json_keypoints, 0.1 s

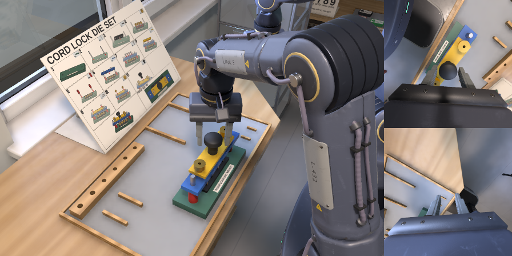R 392 -307 161, 0 0 -100, -81 -59 0, 35. L 395 -6 148, 0 1 -100, 88 47 0, 53. Base. Camera 147 561 740, 35 -65 -67, -88 -47 0
{"right": {"points": [392.2, -307.0, 280.9, 414.4, -290.7, 160.9, 369.9, -323.1, 160.9]}, "left": {"points": [395.0, -7.1, 268.3, 426.9, 10.7, 148.4, 362.9, -23.4, 148.3]}, "base": [0.0, 0.0, 0.000]}

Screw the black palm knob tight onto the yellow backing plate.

{"right": {"points": [392.2, -306.8, 280.9, 414.4, -290.7, 160.9, 370.0, -323.1, 160.9]}, "left": {"points": [394.8, -5.9, 268.9, 421.5, 15.1, 148.9, 368.6, -26.9, 148.9]}, "base": [0.1, 0.2, 0.000]}
